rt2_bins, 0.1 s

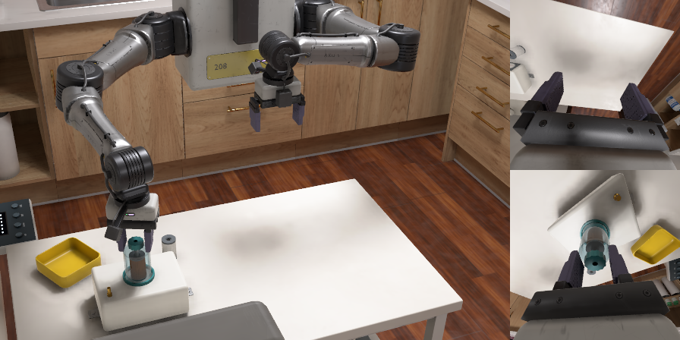R 656 -429 165, 0 0 -100, -37 -93 0, 42. L 447 -44 269, 0 0 -100, 0 100 0, 94. Camera 1834 -619 1064, -80 30 -53, 35 94 1

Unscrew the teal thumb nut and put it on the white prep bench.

0 128 128 129 128 128 90 140 128 128 128 128 128 128 0
